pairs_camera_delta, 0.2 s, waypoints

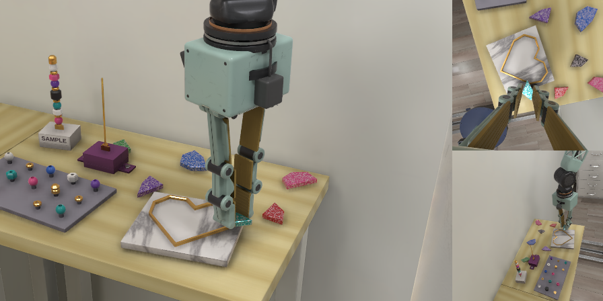R 11 76 910, -3 89 46, 68 -32 66, 25. Camera 560, 3 -88 -47

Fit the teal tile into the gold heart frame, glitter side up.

position x=-18 y=-4 z=+7 rotation rx=+1.1 ry=-19.1 rz=-9.7 grip=-10
